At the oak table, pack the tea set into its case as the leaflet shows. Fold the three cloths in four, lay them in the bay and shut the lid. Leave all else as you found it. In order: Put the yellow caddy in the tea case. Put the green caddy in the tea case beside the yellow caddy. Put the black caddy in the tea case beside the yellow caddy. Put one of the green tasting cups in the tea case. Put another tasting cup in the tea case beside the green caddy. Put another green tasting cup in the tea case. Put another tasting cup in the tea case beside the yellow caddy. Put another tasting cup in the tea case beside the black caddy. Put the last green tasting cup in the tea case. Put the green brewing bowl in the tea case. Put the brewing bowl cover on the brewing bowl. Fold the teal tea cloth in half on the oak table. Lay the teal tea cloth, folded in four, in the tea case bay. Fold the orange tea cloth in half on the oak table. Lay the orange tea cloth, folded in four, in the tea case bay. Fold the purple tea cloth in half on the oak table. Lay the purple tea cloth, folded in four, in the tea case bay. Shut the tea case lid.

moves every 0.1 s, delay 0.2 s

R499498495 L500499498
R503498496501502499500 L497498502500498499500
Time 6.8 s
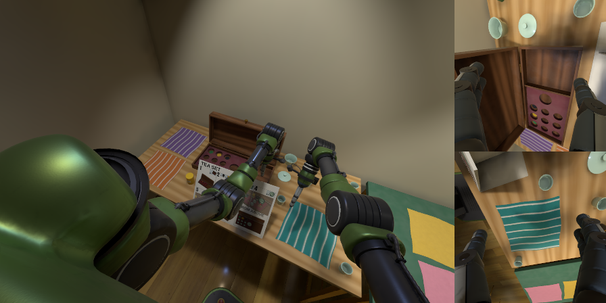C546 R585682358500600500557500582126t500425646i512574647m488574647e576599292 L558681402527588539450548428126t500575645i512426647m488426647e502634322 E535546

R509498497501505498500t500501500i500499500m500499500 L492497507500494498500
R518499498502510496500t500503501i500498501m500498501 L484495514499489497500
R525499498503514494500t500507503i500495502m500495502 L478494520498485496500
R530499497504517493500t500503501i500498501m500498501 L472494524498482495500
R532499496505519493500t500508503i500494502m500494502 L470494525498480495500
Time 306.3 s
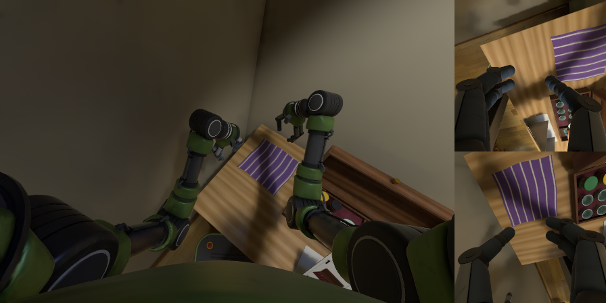C560 R565655361500600500563500423045t500468646i512531647m488531647e565648277 L504657339500600500587500549044t500531646i512470647m488470647e459652267 E503560

hold
R499499498
hold
hold
R502505503 L504504499500503500500
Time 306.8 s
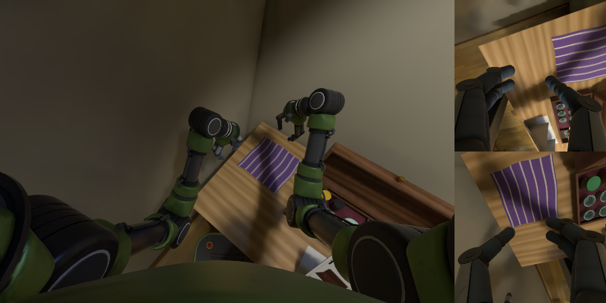C560 R565653361500600500564500423045t500468646i512531647m488531647e566647278 L504656339500600500587500549044t500531646i512470647m488470647e460652267 E503560

R505511507500499500500 L509508500500508500500
R509519512500498500500 L516514501500513500500
R512525515 L520518502500517500500
R513529517500498500500 L523521502500519500500
R514531517501497500500 L523522503500520499500
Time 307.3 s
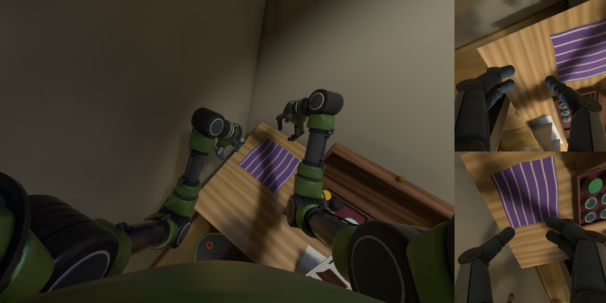C560 R567657363500600499564500423045t500468646i512531647m488531647e566647278 L507658339500600500591500542044t500531646i512470647m488470647e460652268 E503560

R514531517501497500500 L524522502501520499500
R514531517501497500500 L523522502501520499500
R513530518 L523522502500520500500
R513530518501497499500 L523522503500521500500
R512531517 L524522503500521500500
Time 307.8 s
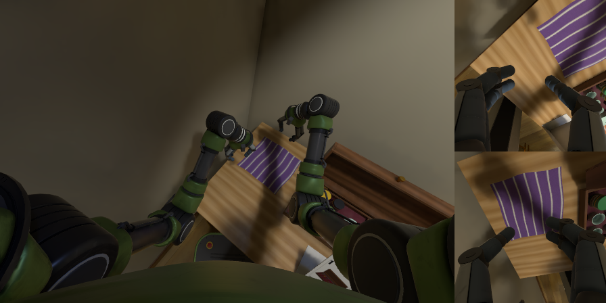C560 R573670371499600499567500426045t500468646i512531647m488531647e568646280 L518668340500600500599500513044t500531646i512470647m488470647e463651270 E503560

R511532514500497500500 L523522503500520499500
R508534511500498500500 L523522502500520499500
R506535508501498500500 L523522502500520499500
R504537504501498500500 L523524502501520500500
R503537502501498500500 L524527502501520500500
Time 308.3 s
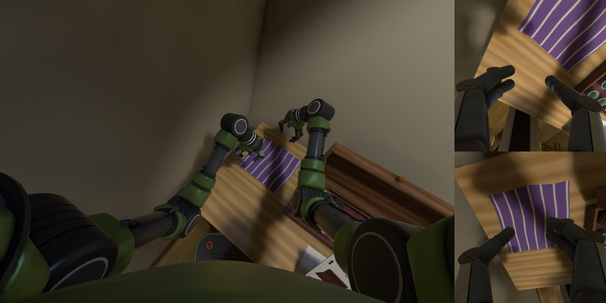C560 R578685378500600499570500429045t500468646i512531647m488531647e570644283 L528678342500600499598500482044t500531646i512470647m488470647e467648275 E503560

R502538502500498500500 L524535503500520500500
R501538502 L523544504500519499500
R501538502500498499500 L522550505500518499500
R501537502 L521552505500516499500
R501537501 L520553505500515499500
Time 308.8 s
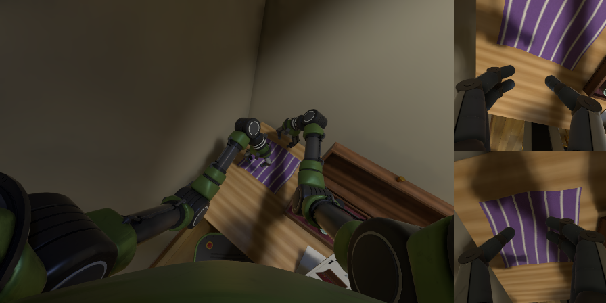C560 R580702381499600499572500431045t500468646i512531647m488531647e571644285 L539692344499600500588500453044t500531646i512470647m488470647e474644282 E503560

R500537500501499500500 L518553503501514500500
R500532499 L512547502501510500500
R500526499 L506539500501506500500
R499518499 L501529499
R499513499 L499520498
